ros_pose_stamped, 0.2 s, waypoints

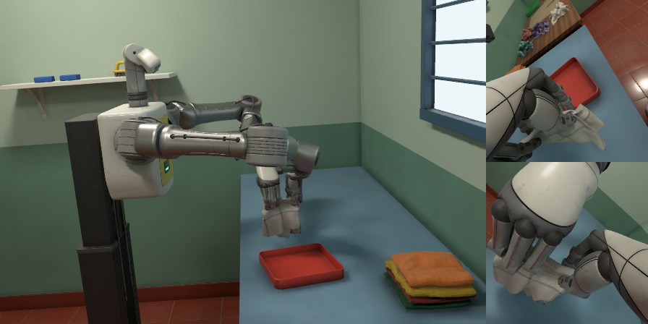R 546 47 969, -2 12 -99, -15 98 12, 0, tips 18 45 133, 25 61 135, 7 62 135, -12 57 131. L 456 31 968, 5 9 -100, -22 97 7, 1, tips 18 -45 133, 24 -62 134, 6 -63 134, -11 -60 132. Base. Camera 410 -1551 1482, -2 98 -22, 100 0 -7
right_pose: {position: {x: 0.5460, y: 0.0472, z: 0.9685}, orientation: {x: 0.075, y: -0.995, z: -0.060, w: 0.006}}
right_gripper: {position: 0.0003}
right_thumb: {thumb_x: 0.0177, thumb_y: 0.0447, thumb_z: 0.1325}
right_index: {index_x: 0.0247, index_y: 0.0608, index_z: 0.1346}
right_middle: {middle_x: 0.0068, middle_y: 0.0618, middle_z: 0.1348}
right_ring: {ring_x: -0.0118, ring_y: 0.0574, ring_z: 0.1315}
left_pose: {position: {x: 0.4560, y: 0.0314, z: 0.9678}, orientation: {x: -0.112, y: 0.992, z: 0.041, w: 0.028}}
left_gripper: {position: 0.0013}
left_thumb: {thumb_x: 0.0177, thumb_y: -0.0449, thumb_z: 0.1327}
left_index: {index_x: 0.0242, index_y: -0.0617, index_z: 0.1342}
left_middle: {middle_x: 0.0062, middle_y: -0.0632, middle_z: 0.1343}
left_ring: {ring_x: -0.0111, ring_y: -0.0601, ring_z: 0.1316}
base: {forward: 0.0000, left: 0.0000, turn_left: 0.000}

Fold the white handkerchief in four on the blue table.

right_pose: {position: {x: 0.5465, y: 0.0490, z: 0.9687}, orientation: {x: 0.075, y: -0.995, z: -0.060, w: 0.005}}
right_gripper: {position: 0.0000}
right_thumb: {thumb_x: 0.0177, thumb_y: 0.0506, thumb_z: 0.1305}
right_index: {index_x: 0.0240, index_y: 0.0564, index_z: 0.1331}
right_middle: {middle_x: 0.0066, middle_y: 0.0591, middle_z: 0.1336}
right_ring: {ring_x: -0.0118, ring_y: 0.0578, ring_z: 0.1315}
left_pose: {position: {x: 0.4558, y: 0.0332, z: 0.9678}, orientation: {x: -0.112, y: 0.992, z: 0.043, w: 0.025}}
left_gripper: {position: 0.0001}
left_thumb: {thumb_x: 0.0178, thumb_y: -0.0508, thumb_z: 0.1310}
left_index: {index_x: 0.0240, index_y: -0.0589, index_z: 0.1331}
left_middle: {middle_x: 0.0061, middle_y: -0.0619, middle_z: 0.1338}
left_ring: {ring_x: -0.0111, ring_y: -0.0600, ring_z: 0.1317}
